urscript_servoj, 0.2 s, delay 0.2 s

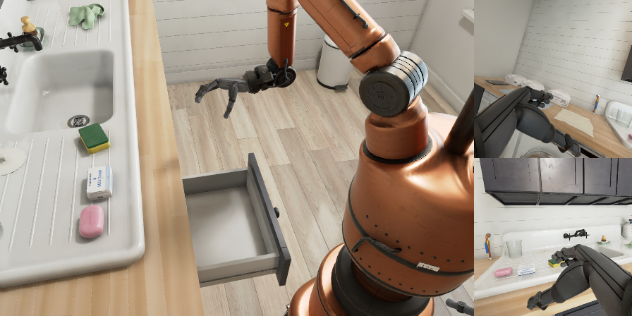R joints 97 32 -7 128 117 84 -118, 132 -582 1106, 87 -5 -49, 11 -95 28, 77, tips 13 -5 104, 18 84 105, 3 84 105, -11 85 102. L joints 21 48 -7 136 112 82 -129, 405 87 1128, 18 -95 -25, -95 -10 -29, 81, tips 13 10 103, 18 -89 104, 3 -89 105, -11 -90 102. Torso joints 293. Camera 822 -82 1769, -60 -36 -71, -54 84 2
servoj([1.7014, 0.5561, -0.1221, 2.2368, 2.0388, 1.4655, -2.0662]) # right
rq_move(11) # right
set_thumb([0.013, -0.005, 0.104]) # right
set_index([0.018, 0.084, 0.105]) # right
set_middle([0.003, 0.084, 0.105]) # right
set_ring([-0.011, 0.085, 0.102]) # right
servoj([0.3698, 0.8451, -0.1259, 2.3770, 1.9552, 1.4252, -2.2591]) # left
rq_move(0) # left
set_thumb([0.013, 0.010, 0.103]) # left
set_index([0.018, -0.089, 0.104]) # left
set_middle([0.003, -0.089, 0.105]) # left
set_ring([-0.011, -0.090, 0.102]) # left
set_torso([0.293])

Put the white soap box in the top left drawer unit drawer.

servoj([1.4864, 0.5493, -0.0876, 2.1457, 2.2700, 1.2599, -2.3420]) # right
rq_move(13) # right
set_thumb([0.013, -0.006, 0.104]) # right
set_middle([0.003, 0.085, 0.105]) # right
